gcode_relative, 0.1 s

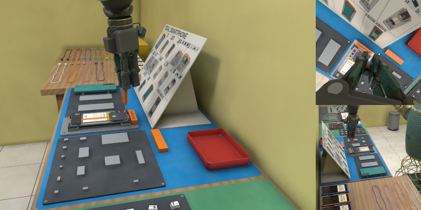R 728 29 141, 11 4 -99, 28 -96 0, 13. Camera 603 -649 359, 28 88 -39, 96 -29 2

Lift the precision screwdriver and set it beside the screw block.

G91 G1 X0.3 Y-0.8 Z-0.1 A0.2 B0.1 C-2.0 S8.5
